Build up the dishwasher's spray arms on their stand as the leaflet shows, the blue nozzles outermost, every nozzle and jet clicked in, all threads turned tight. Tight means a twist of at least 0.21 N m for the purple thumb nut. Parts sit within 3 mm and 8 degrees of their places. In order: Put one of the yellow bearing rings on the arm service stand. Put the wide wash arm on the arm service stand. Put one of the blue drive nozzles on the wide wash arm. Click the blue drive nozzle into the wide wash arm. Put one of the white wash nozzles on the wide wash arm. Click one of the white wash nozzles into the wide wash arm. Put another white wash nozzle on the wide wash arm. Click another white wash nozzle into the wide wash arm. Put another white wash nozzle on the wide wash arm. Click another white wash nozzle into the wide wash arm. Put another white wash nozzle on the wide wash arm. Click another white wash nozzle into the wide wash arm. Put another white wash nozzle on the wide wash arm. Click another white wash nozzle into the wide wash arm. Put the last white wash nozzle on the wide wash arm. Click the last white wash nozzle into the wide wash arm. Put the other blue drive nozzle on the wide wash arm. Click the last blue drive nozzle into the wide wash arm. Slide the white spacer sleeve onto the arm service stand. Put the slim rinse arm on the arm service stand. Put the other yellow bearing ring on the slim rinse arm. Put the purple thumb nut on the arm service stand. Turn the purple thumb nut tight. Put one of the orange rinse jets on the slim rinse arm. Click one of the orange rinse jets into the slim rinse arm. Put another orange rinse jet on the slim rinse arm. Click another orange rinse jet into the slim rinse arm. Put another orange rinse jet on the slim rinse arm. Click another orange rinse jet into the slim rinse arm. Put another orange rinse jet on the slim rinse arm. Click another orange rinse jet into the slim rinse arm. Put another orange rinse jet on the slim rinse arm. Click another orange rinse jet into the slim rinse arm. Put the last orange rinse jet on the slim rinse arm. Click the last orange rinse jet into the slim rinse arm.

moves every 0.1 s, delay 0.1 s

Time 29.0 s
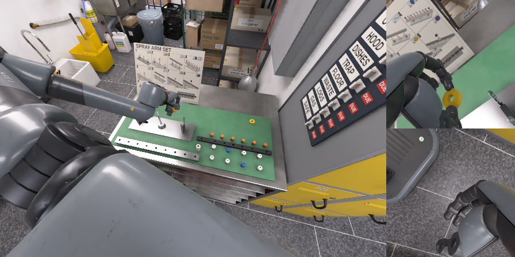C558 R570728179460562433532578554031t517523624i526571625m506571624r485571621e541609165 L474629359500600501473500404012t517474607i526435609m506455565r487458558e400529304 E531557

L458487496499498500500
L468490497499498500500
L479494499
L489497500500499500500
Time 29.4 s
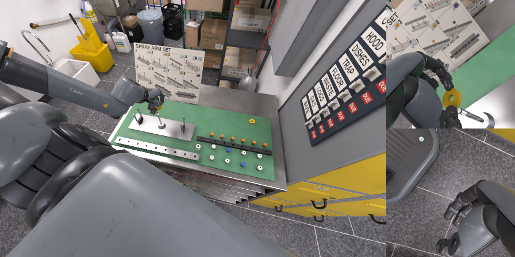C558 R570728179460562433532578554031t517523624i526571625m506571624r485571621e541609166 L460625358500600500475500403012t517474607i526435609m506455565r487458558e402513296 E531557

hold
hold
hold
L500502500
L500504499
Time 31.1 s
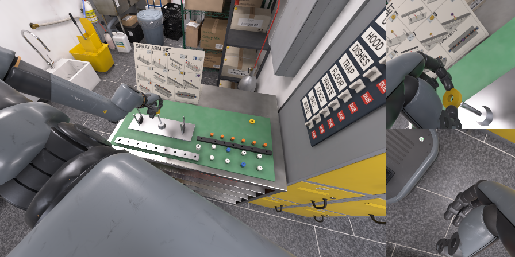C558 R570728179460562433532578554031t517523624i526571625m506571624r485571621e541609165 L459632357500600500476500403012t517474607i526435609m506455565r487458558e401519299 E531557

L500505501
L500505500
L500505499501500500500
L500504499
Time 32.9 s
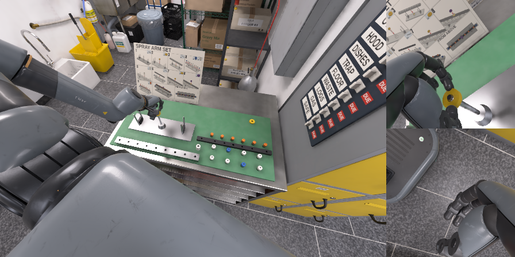C558 R570728179460562433532578554031t517523624i526571625m506571624r485571621e541609165 L458635357500600501476501403012t517474607i526435609m506455565r487458558e405517303 E531557

L501500500e514490508
Le516489508
Lt501499500e518488508
L501500500499501500500e518489508
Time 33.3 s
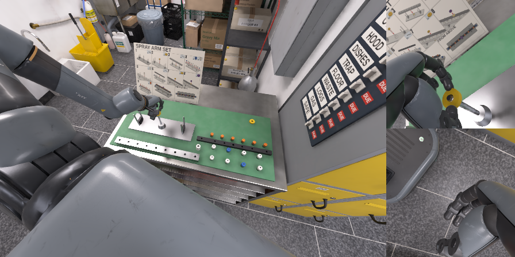C558 R570728179460562433532578554031t517523624i526571625m506571624r485571621e541609165 L459635358500600501476501403012t517474608i526435609m506455565r487458558e412512307 E531557

L501502500498501498500e507497505
L500506500497500495500e493507499
L499510500496500491500e477520493
L498513500495500488500e468530488
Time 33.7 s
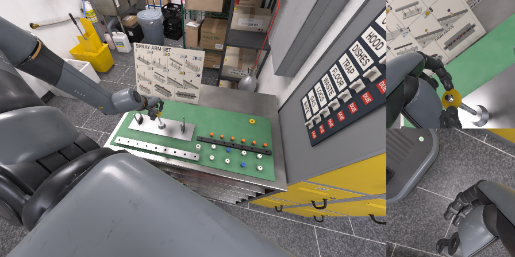C558 R570728179460562433532578554031t517523624i526571625m506571624r485571621e541609165 L459637358507600497476498403013t517474608i526435608m506455565r487458558e409515307 E531557

L499512501495500489500e472528488
L500510500496500491500e482522492
L503510498496501493500e488519496
L508511496496502493500
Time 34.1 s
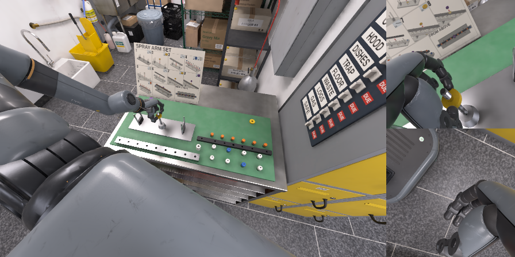C558 R570728179460562433532578554031t517523624i526571625m506571624r485571621e541609165 L460642357521597490475496403013t517474608i526435608m506455565r487458558e401526303 E531557

L503508498496500493500e485525488
L496506502497498493500
L491509503496498491500t500497499i500502501
L494514502496499492500m500501501r500500501e481546475
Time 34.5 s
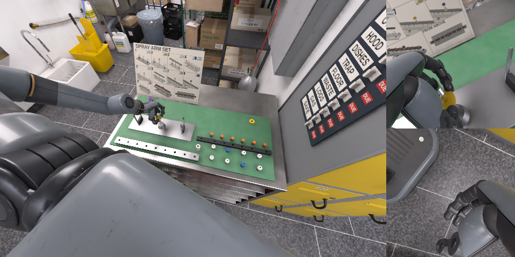C558 R570728179460562433531578554031t517523624i526571625m506571624r485571621e540609165 L459645357532594485475493403012t518474608i525437608m506455565r487458558e391540295 E531557

L497519502498500495500i500504499e492534489
L496523502i500505498e498525497
L497525502500500499500e500523499
R500500501 L497521502m500500499r500500499
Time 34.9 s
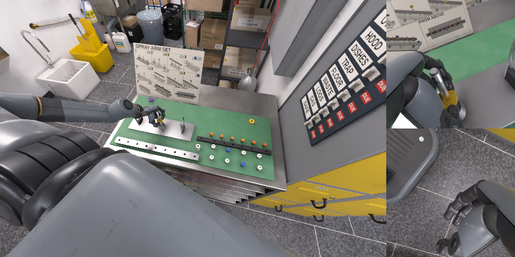C558 R570728179460562433531578554031t517523624i526571625m506571624r485571621e540609165 L459654357536592482474492404011t519474608i525436609m506456566r487458559e389552292 E531557

L497514501
L497507501
hold
R499499500 L497502502
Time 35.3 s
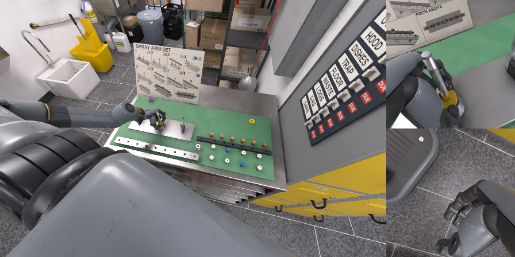C558 R570729179460562433531578554031t517523624i526571625m506571624r485571621e540609166 L460657357537591483474492404011t518474608i525437609m506456565r487458558e390555292 E531557

hold
L499500500
hold
hold
hold
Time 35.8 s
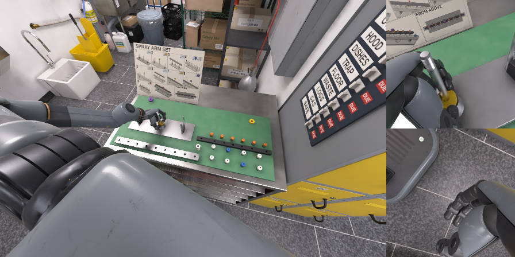C558 R570728179460562433532578554031t517523624i526571625m506571624r485571621e541609165 L460657357537591483474492404011t518474608i525437609m506456565r487458558e390555292 E531557

hold
L497501501t499499500i500503499
L496501502t501500500i500501500
L496501502t500501500i500499500
Lt499502500i500498500
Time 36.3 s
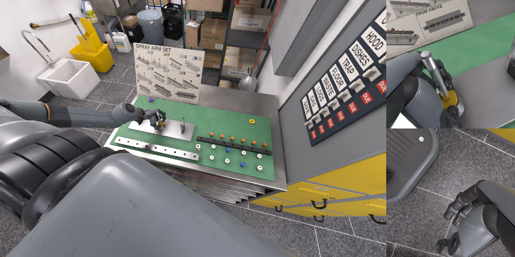C558 R570728179460562433531578554031t517523624i526571625m506571624r485571621e540609165 L460657357537591483474492404012t519474609i526436610m506456565r487458558e390555292 E531557

Lt499503500i500498500
Lt499503499i500498499
Lt500508499i501491499m500500504r500501503
Lt499506500i501489500m500500506r500501505
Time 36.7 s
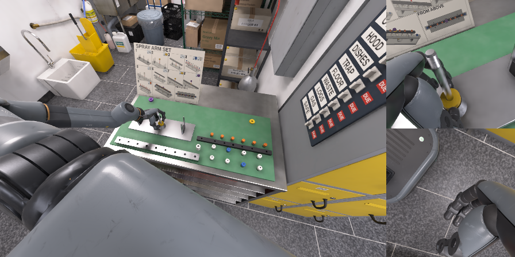C558 R570728179460562433532578554031t517523624i526571625m506571624r485571621e541609165 L459658357537592483475492404017t518478608i526433609m506456565r487458558e390555292 E531557

Lt500503500i501492500m500500506r500501506
Lt500499500i500499500m500500505r500501505
L501500500m500500504
Li500502500r500500502
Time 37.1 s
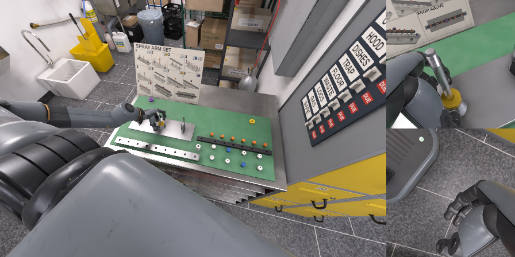C558 R570728179460562433532578554031t517523624i526571625m506571624r485571621e541609165 L459658357536592483475492404025t518482608i527424609m506456573r487460565e390555292 E531557

hold
L500499500r500500501
L500495500
L500489500
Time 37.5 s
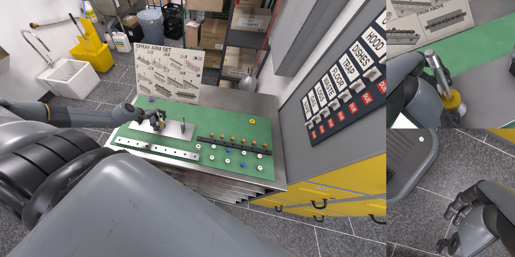C558 R570728179460562433532578554031t517523624i526571625m506571624r485571621e541609165 L459657357537592483474492404024t518481608i526426609m506456574r487460567e390555292 E531557

L500481500500500501500
L500474500501500502500
L500473500502500504500
L500478500504500509500
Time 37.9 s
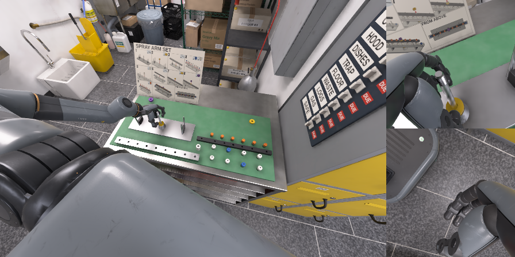C558 R570728179460562433532578554031t517523624i526571625m506571624r485571621e541609165 L459647357533593485475493403024t518481608i526426609m506456575r487460567e391542294 E531557

L503482501506500511500e516461516
L504487500506501510500e508479504
L500490499505500510500e496498491
L498489499505500511500e491505487
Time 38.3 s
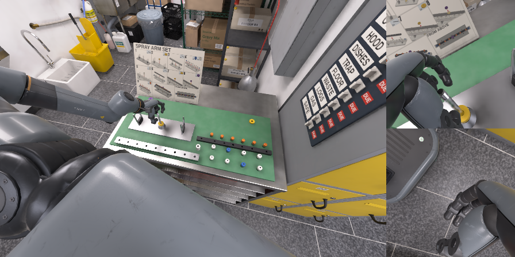C558 R570728179460562433531578554031t517523624i526571625m506571624r485571621e540609165 L459640358519598493476497403024t518481608i526426609m506456575r487460567e394532296 E531557

L498487498505500513500e493503490
L499487499505500513500e497501495
L500491499504500510500e498501497
L501494500503500506500
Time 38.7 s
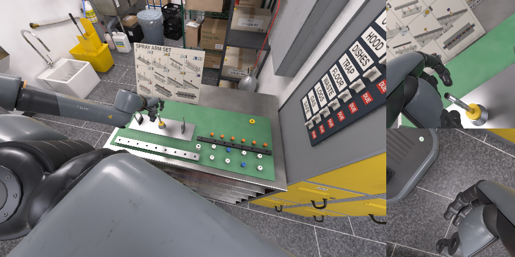C558 R570728179460562433532578554031t517523624i526571625m506571624r485571621e541609165 L458636358501600499476500403024t518481608i526426609m506456575r487460567e392533293 E531557

hold
hold
hold
hold
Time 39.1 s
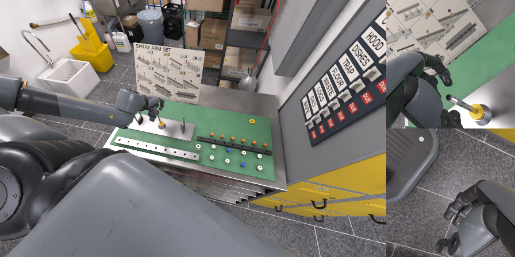C558 R570728179460562433532578554031t517523624i526571625m506571624r485571621e541609165 L458635358499600501476500403024t518481608i526426609m506456575r487460567e392533293 E531557

R500498500 L500498500
R500492500e500491500 L500491500e500492499
R500483499e500483500 L500483500e500483500
R500477499e500478499 L500476500e499479498
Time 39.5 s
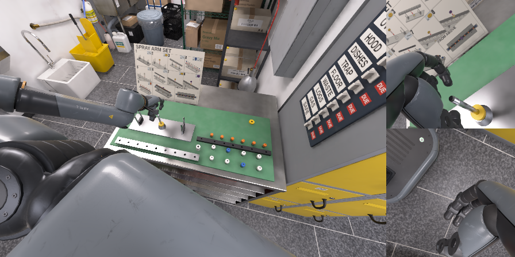C558 R570728179460562433532578554031t517523624i526571625m506571624r485571621e541609165 L458635358500600501476500403024t518481608i526426609m506456575r487460567e392533293 E531557

R500475500e498477498 L500474500e497480495
R500477500e499478499 L500477499e499480497
R500481501e501480501 L500482499e501479502
R500488500e503485504 L500488500e504480507
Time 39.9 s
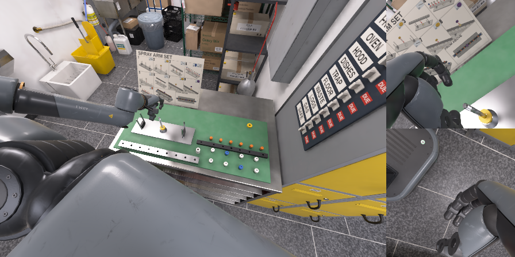C558 R570727179460562433532578554031t517523624i526571625m506571624r485571621e540608165 L458634358499600501476500403024t518481608i526426609m506456575r487460567e391534292 E531557

R501496501
L500500501
hold
hold
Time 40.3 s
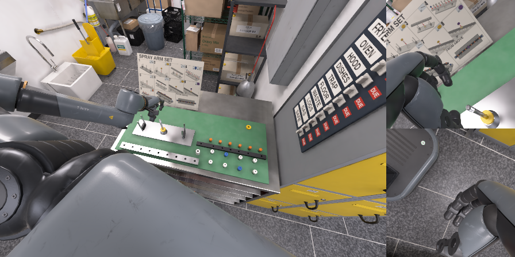C558 R570728179460562433532578554031t517523624i526571625m506571624r485571621e541609165 L458635358499600500476500403024t518481608i526426609m506456575r487460567e392533293 E531557

hold
Li500499502m500500501
Lt499504506i500493509m500499510
Lt499514514i501482515m500489531
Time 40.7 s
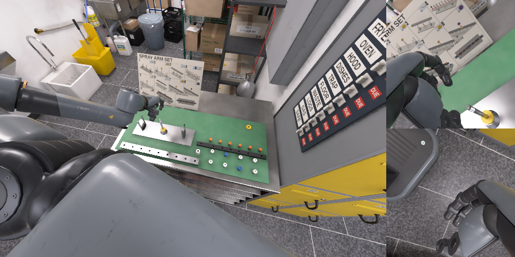C558 R570728179460562433532578554031t517523624i526571625m506571624r485571621e541609166 L458635358499600501476500403026t517482609i527423613m506456577r487460567e392533293 E531557

Lt499526514i502477513m500460546
Lt500526507i502478504m500447538
Li501488499m500451517
Lt501508498i501495498m500471502
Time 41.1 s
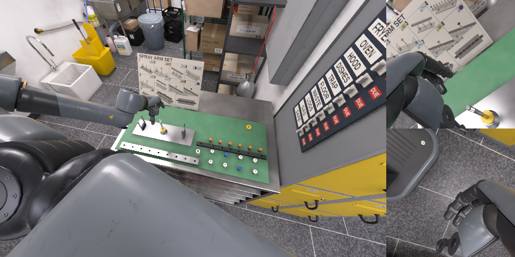C558 R570728179460562433532578554031t517523624i526571625m506571624r485571621e541609165 L458635358499600500476500403092t517510623i529397625m506406626r487460567e392533293 E531557

Lm500487499
hold
hold
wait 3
L499503493t500488502i500503500m500505500e496506494
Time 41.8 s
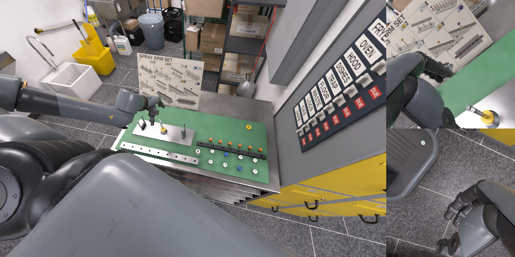C558 R570728179460562433532578554031t517523624i526571625m506571624r485571621e541609165 L458635358499600501476500403096t517513622i529398625m506393625r487460567e392533293 E531557

L498506484t500482502i499508500m500510500e491513486
L496510472t499483501i499509499m500512500e485523474
L495515461t500487500i499507499m500512500e483532463
L497520455t500494500i499507499m500512500e485531462
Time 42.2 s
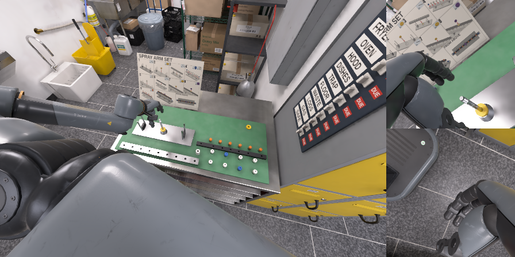C558 R570728179460562433532578553031t517523624i526571625m506571624r485571621e541609165 L456639349499600500476500403073t517496624i528408625m506404625r487460567e386543282 E531557

L497524455t500494500i499510500m500512500e491526467
L500531460t500493500i500501500m500499500e495525475
L502538465t500490500i500499500m500498500r500500497e499529484
L504540472499500499500t500499500i500503500m500504500r500500501e502533486
